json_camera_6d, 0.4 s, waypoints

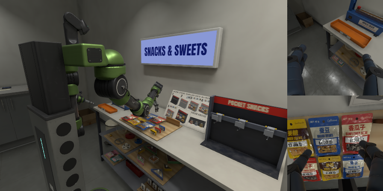R 78 127 1354, 1 97 25, 68 18 -71, 112, tips 0 -65 145, 12 63 147, -12 64 147. L -561 76 1370, 11 34 93, 99 3 -13, 126, tips 0 75 145, 12 -74 147, -12 -74 147. Base. Camera 591, -1 -96 -26
{"right": {"position": [0.078, 0.127, 1.354], "rotation": [0.729, -0.180, 0.661, 0.685, 0.176, -0.707], "gripper": 0.112, "thumb": [0.000, -0.065, 0.145], "index": [0.012, 0.063, 0.147], "middle": [-0.012, 0.064, 0.147]}, "left": {"position": [-0.561, 0.076, 1.370], "rotation": [0.072, -0.940, 0.333, 0.991, 0.030, -0.132], "gripper": 0.126, "thumb": [0.000, 0.075, 0.145], "index": [0.012, -0.074, 0.147], "middle": [-0.012, -0.074, 0.147]}, "base": [0.000, 0.000, 0.000]}

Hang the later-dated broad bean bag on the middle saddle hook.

{"right": {"position": [0.063, 0.161, 1.396], "rotation": [0.727, -0.124, 0.676, 0.686, 0.178, -0.705], "gripper": 0.112, "thumb": [0.000, -0.066, 0.146], "index": [0.012, 0.064, 0.147], "middle": [-0.012, 0.064, 0.147]}, "left": {"position": [-0.561, 0.076, 1.370], "rotation": [0.073, -0.940, 0.332, 0.991, 0.030, -0.132], "gripper": 0.126, "thumb": [0.000, 0.075, 0.145], "index": [0.012, -0.074, 0.147], "middle": [-0.012, -0.074, 0.147]}, "base": [0.000, 0.000, 0.000]}
